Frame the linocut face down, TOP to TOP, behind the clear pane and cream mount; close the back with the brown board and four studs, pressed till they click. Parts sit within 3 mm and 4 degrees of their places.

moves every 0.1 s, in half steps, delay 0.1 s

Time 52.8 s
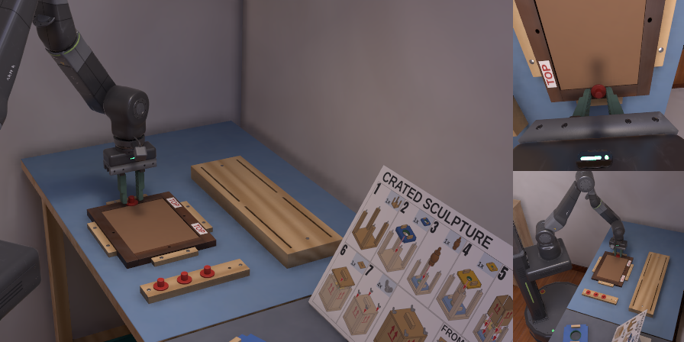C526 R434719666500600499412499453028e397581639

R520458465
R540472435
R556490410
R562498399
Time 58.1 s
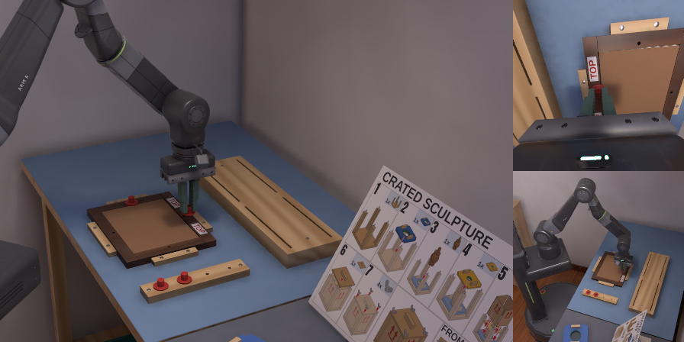C526 R468715646500600499412500453012e415583626

R497500504
hold
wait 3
R496498497
hold
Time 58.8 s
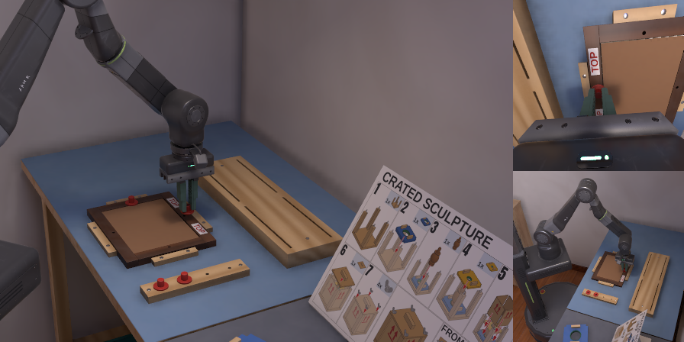C526 R467716649500600500412500453012e415584627

hold
hold
R492498507
R489500514
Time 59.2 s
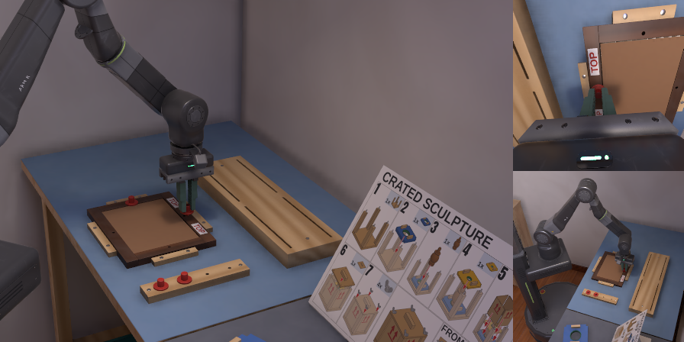C526 R467716649500600500412500453012e415584627

R489504514
R492506511
R495506503
R496508499
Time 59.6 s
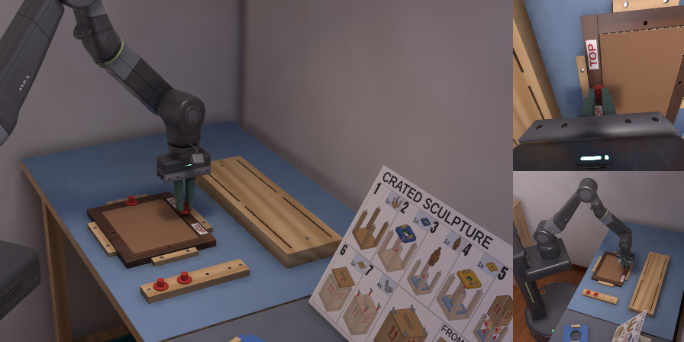C526 R465718652500600500412500453012e414584629

R496510497
R498508500
R498506498
hold
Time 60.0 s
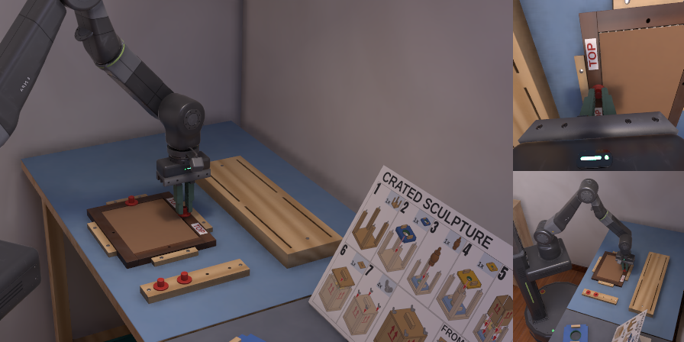C526 R465720652500600500412500453012e415585630

hold
R498508498
R498518498
R498520498
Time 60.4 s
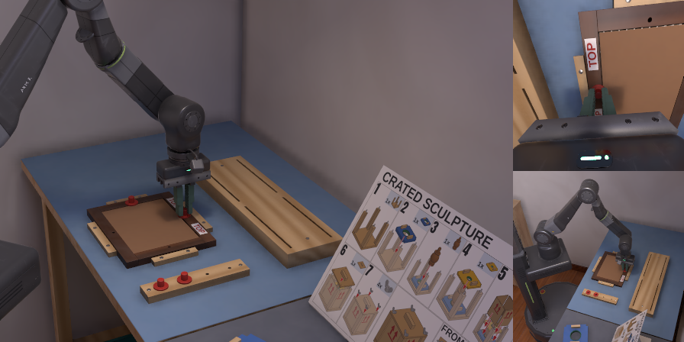C526 R465721652500600500412500453012e416586630

R498524498
R498526498
hold
R498516498
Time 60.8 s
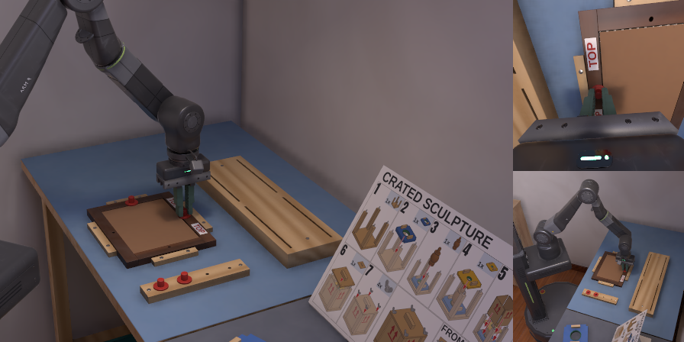C526 R465721652500600501412501453012e416587631

R498506498
R498498498
R498490498
hold
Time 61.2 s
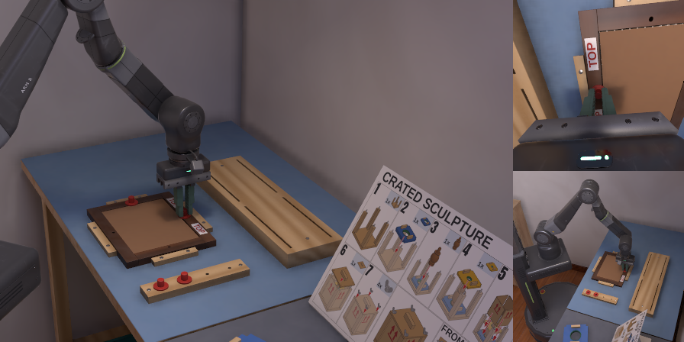C526 R465721652500600500412500453012e416586630

hold
hold
R496500497
R496504497500500502516
R498504498
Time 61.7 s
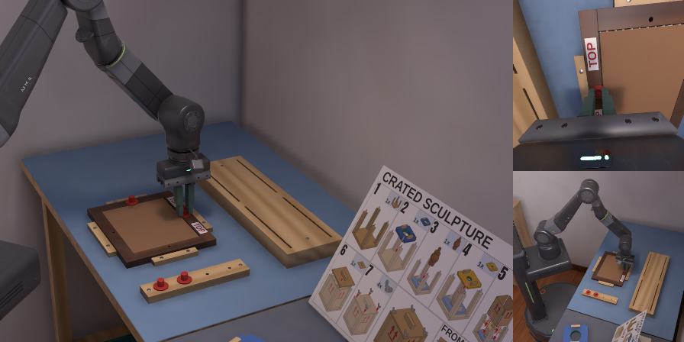C526 R465721652501600500412501453012e416586630

hold
hold
hold
hold
R498484500
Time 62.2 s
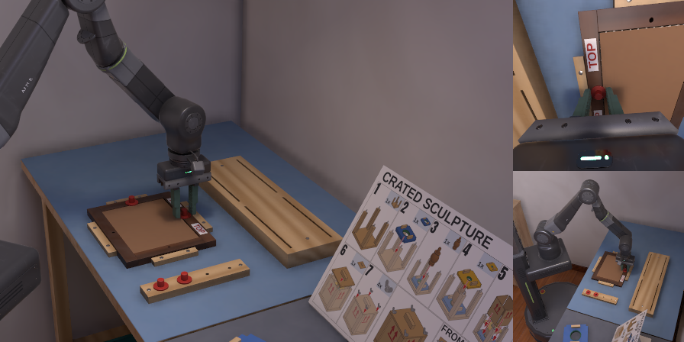C526 R465721651500600500412500453028e416587631

R496468497
R496458481
R494458460
R491474427
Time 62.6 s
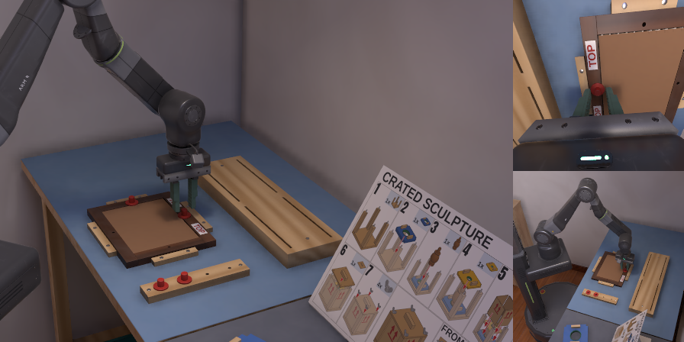C526 R465716650500600500412500453028e414583628

R487490399
R488498385
R486500381
R484500380
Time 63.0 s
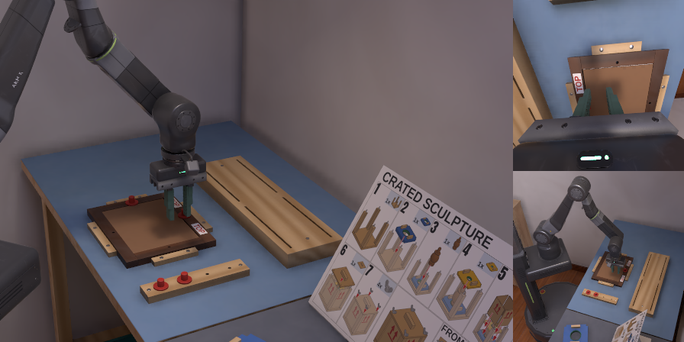C526 R463713630500600501412500453028e413577616

R484500380
R486500381
R488500383
R486504391
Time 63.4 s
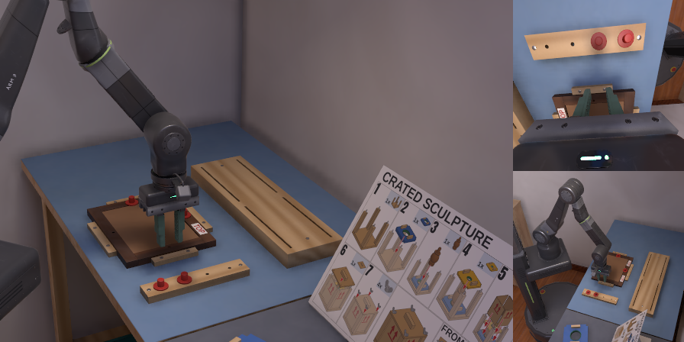C526 R460713604500600501412500453028e415574603

R488506403
R492504431
R495504456
R496502479
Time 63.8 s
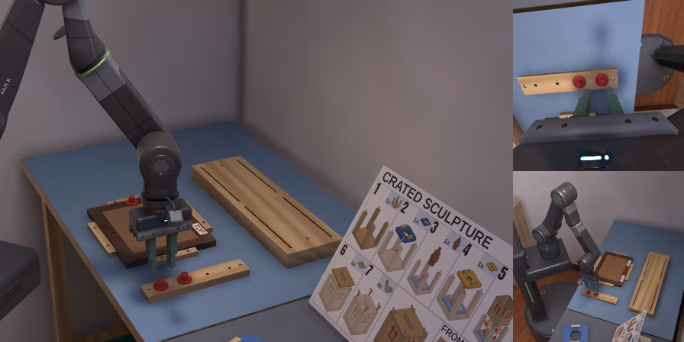C526 R458714583500600501412500453028e417573591

hold
hold
hold
hold
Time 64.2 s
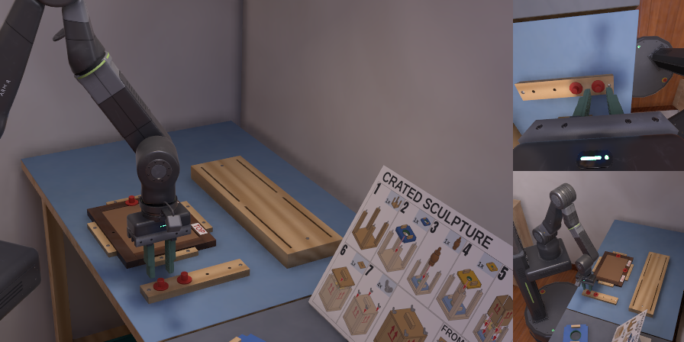C526 R458714580500600500412500453028e417573590

hold
R499500504
hold
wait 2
R498512500
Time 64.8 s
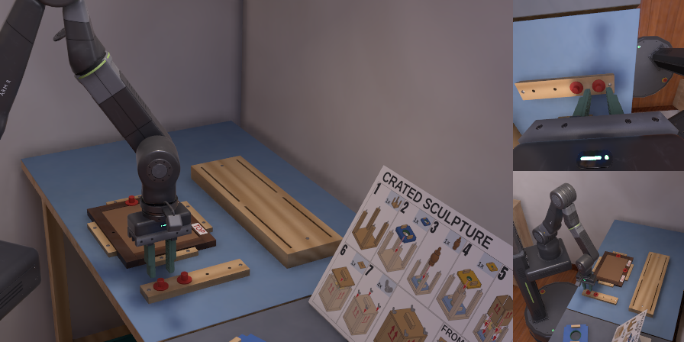C526 R458714581500600500412500453028e418573590

R498524500
R500528500
R500524502500500498472
R498516502
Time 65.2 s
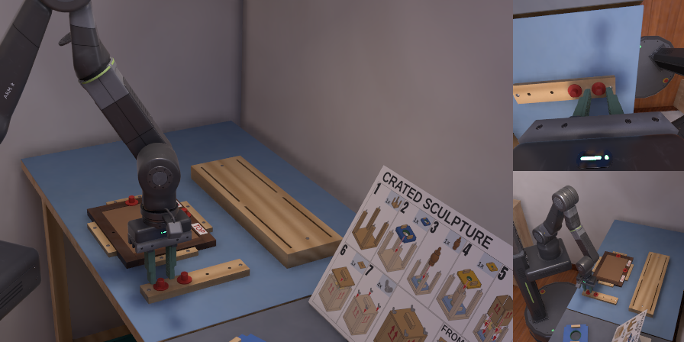C526 R458719581499600500412500453028e421576591

R498506500
R498502500
hold
hold
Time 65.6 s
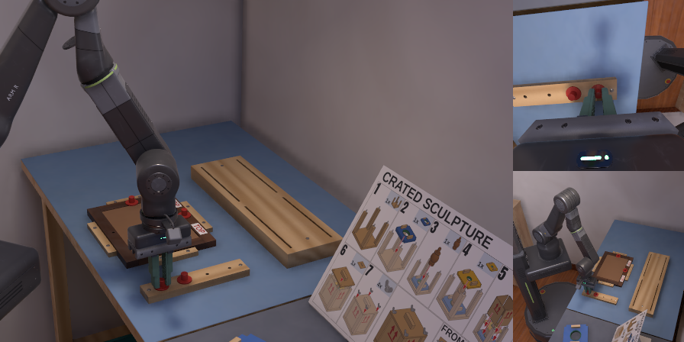C526 R458721581500600501412501453012e423577591

hold
hold
R498484500
R497466504
R491456514
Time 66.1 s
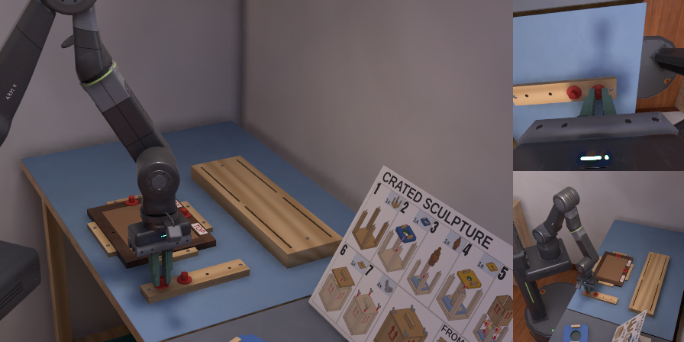C526 R458719581500600500412500453012e422576591

R479458530
R463474558
R449492585
R442500598
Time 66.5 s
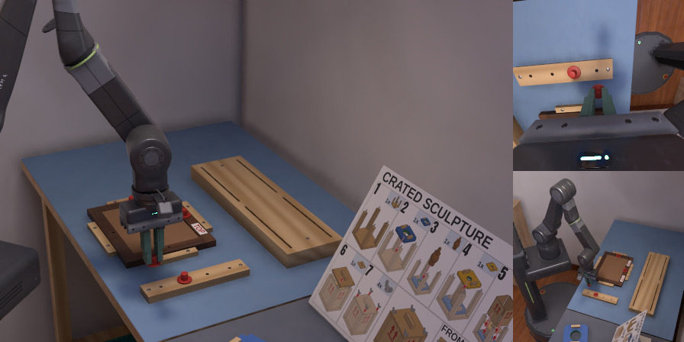C526 R453712590500600500412500453012e413571594

R440502602
R438502601
R438504599
R444510590
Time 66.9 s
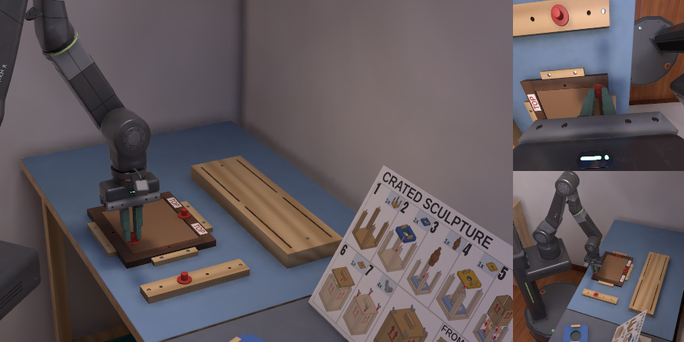C526 R440712612501600500412500453012e404569607

R451516579
R465516558
R478512536
R490506516
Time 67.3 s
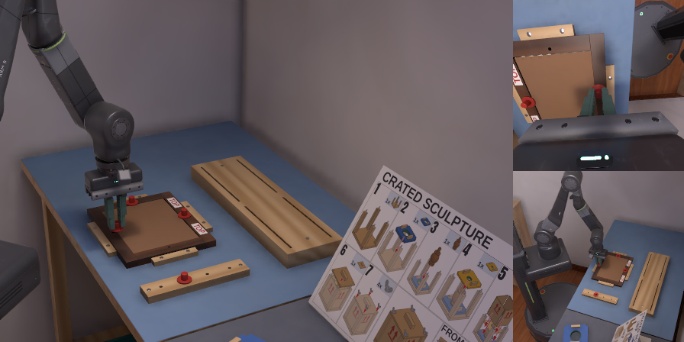C526 R430716627500600500412500453012e398570619

R497502504500500500500
R498500500
hold
R498498502
R494500509
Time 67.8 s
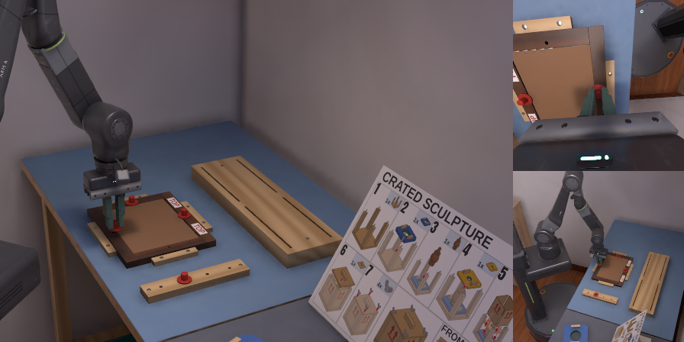C526 R430716629500600500412500453012e398571621

R490504516
R490506516
R494506511
R495508505
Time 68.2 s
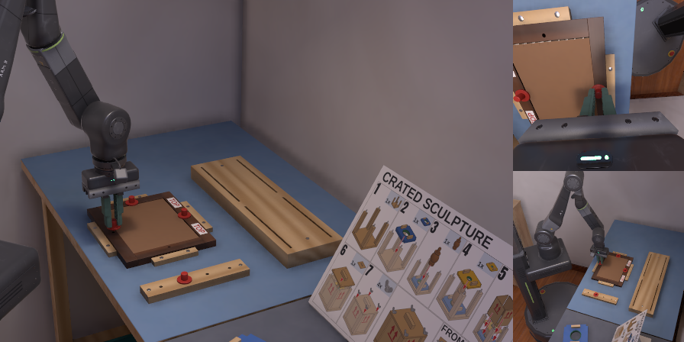C526 R428717632500600500412500453012e397571623

R498510502
R498510498
R500508498
hold
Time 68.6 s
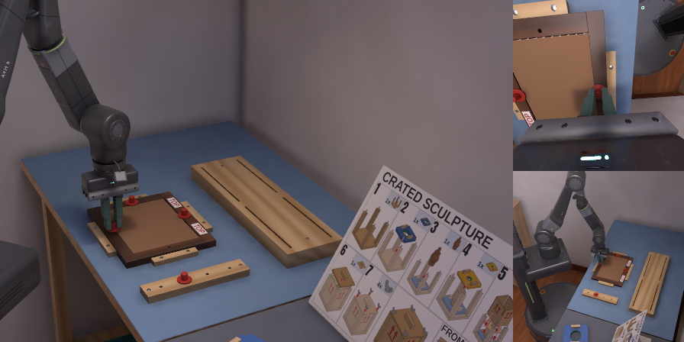C526 R428719632500600500412500453012e399573625

R498502500
hold
hold
hold
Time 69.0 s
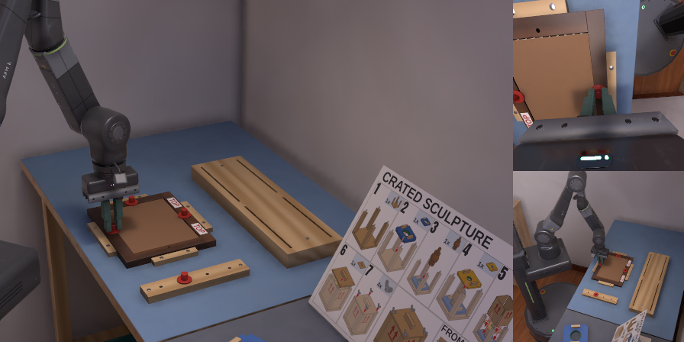C526 R428720632500600500412500453012e399574625

hold
R498498498
hold
R498498498
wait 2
R498508498
R498518498
R498522498
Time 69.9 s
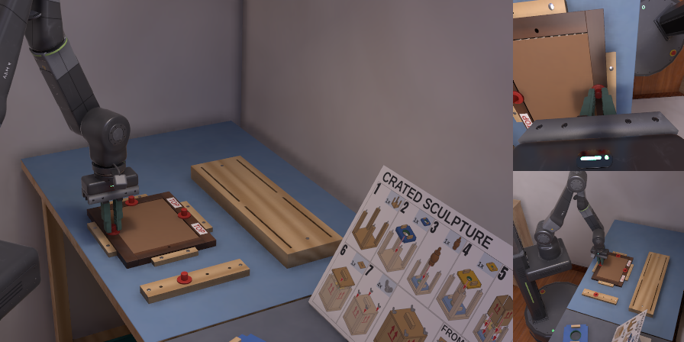C526 R428721632500600500412500453012e400574626

R498526500
R498528500
R498524498
R498514498
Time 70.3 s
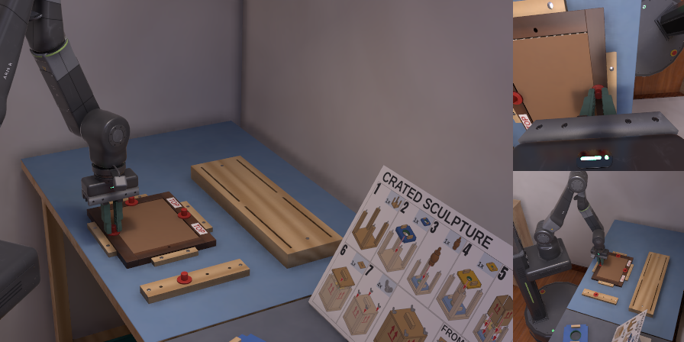C526 R428721632501600500412501453012e400575627

R500500500
hold
hold
hold
hold
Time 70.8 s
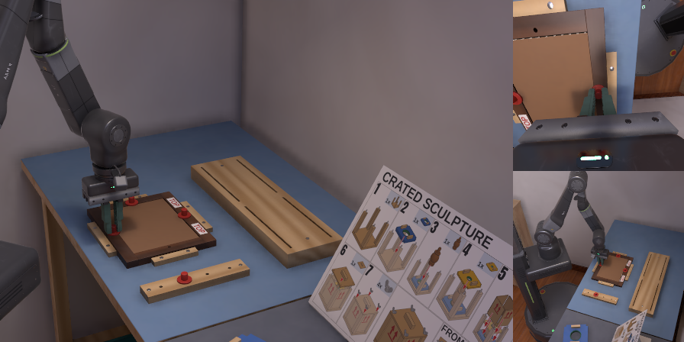C526 R428721632500600500412500453012e400575626

R500494500
R500490500
R500490500
hold
hold
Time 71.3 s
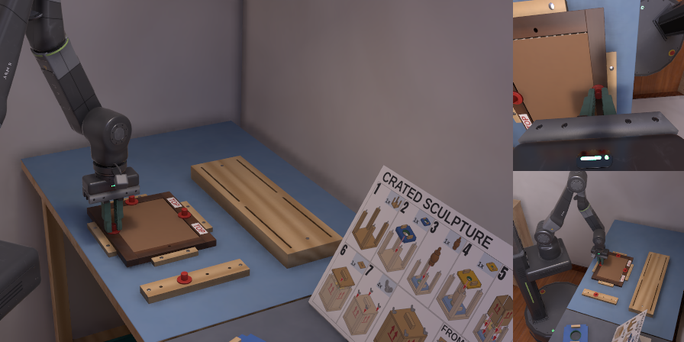C526 R428720632499600500412499453012e400574626

hold
R498500500
R498504500500500498516
hold
hold
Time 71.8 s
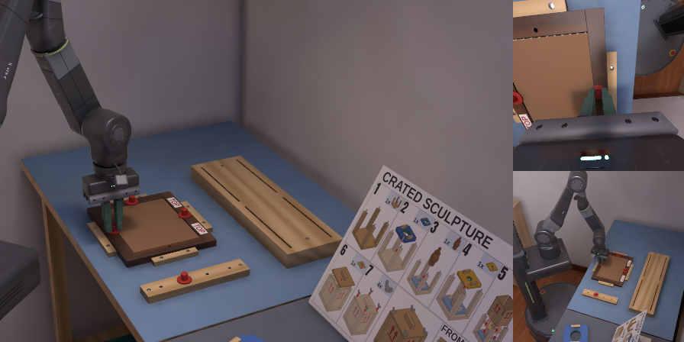C526 R428721632500600500412500453012e400574626

hold
hold
hold
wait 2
R498484500
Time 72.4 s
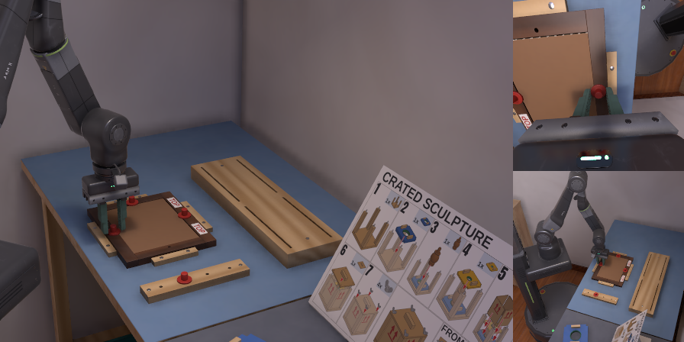C526 R428721632500600500412500453028e400574626

R501470496
R512460482
R527460467
R551476441
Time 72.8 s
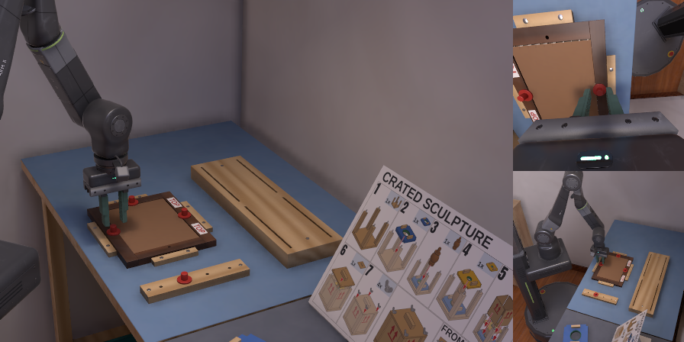C526 R430714630500600500412500453028e397571621

R570492419
R581500409
R583502407
R583502407
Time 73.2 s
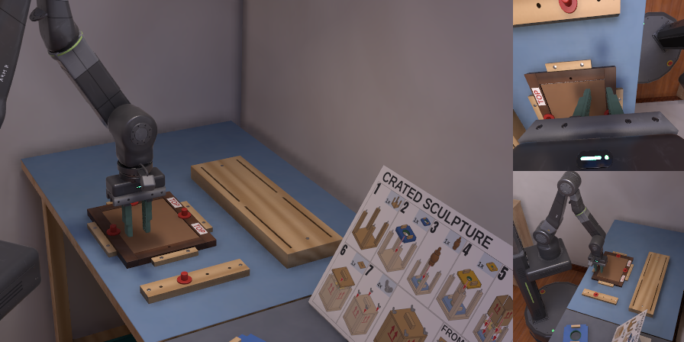C526 R446712613500600500412500453028e405570610

R583502407
R578504412
R568506422
R549506443
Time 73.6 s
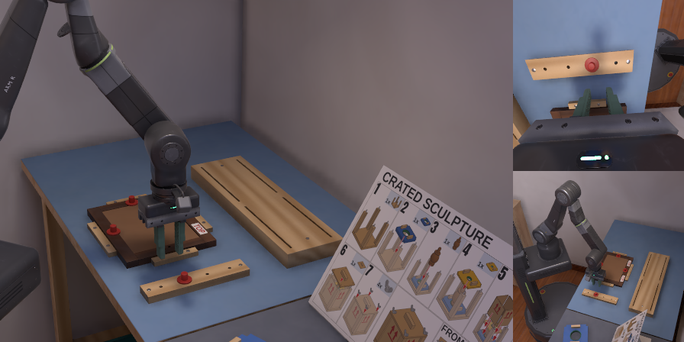C526 R463713593500600500412500453028e416574598

R532504464
R514502484
R503500496500500498500
hold
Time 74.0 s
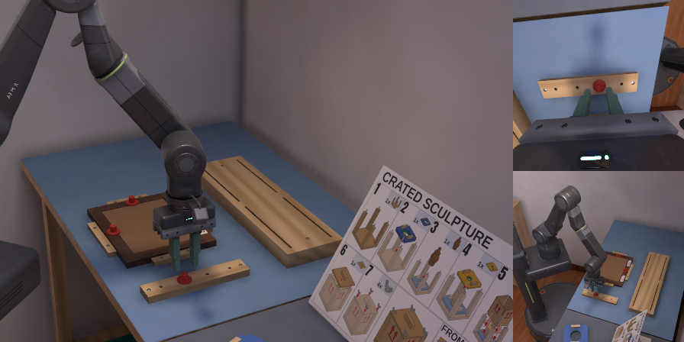C526 R470714587500600500412500453028e422576593

R498498500
hold
hold
R498500502
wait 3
